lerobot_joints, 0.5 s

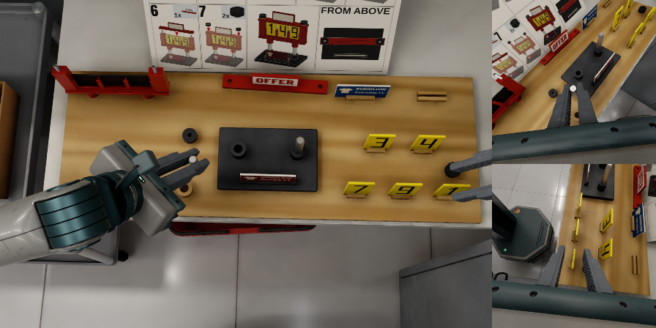R joints 76 69 -92 104 -66 61 -66, 524 -320 109, -4 56 -83, 100 0 -5, 36. L joints 46 44 -60 133 -136 72 31, 543 91 124, 46 -46 -76, -71 -71 0, 12. Torso joints 839. Base. Camera 314 -18 1040, 24 3 -97, 3 -100 -3
{"right_j1.pos": 76.0, "right_j2.pos": 69.1, "right_j3.pos": -92.2, "right_j4.pos": 103.8, "right_j5.pos": -65.8, "right_j6.pos": 61.0, "right_j7.pos": -65.8, "right_grip.pos": 28, "left_j1.pos": 45.7, "left_j2.pos": 44.3, "left_j3.pos": -60.0, "left_j4.pos": 132.6, "left_j5.pos": -136.2, "left_j6.pos": 72.1, "left_j7.pos": 31.4, "left_grip.pos": 9, "t1.pos": 839.3, "forward.pos": 0.0, "left.pos": 0.0, "turn_left.pos": 0.0}

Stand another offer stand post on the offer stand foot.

{"right_j1.pos": 76.0, "right_j2.pos": 69.2, "right_j3.pos": -92.3, "right_j4.pos": 104.0, "right_j5.pos": -65.9, "right_j6.pos": 60.9, "right_j7.pos": -65.7, "right_grip.pos": 28, "left_j1.pos": 48.7, "left_j2.pos": 33.8, "left_j3.pos": -62.1, "left_j4.pos": 123.2, "left_j5.pos": -138.6, "left_j6.pos": 73.9, "left_j7.pos": 30.8, "left_grip.pos": 0, "t1.pos": 839.5, "forward.pos": -0.1, "left.pos": 0.0, "turn_left.pos": 0.0}
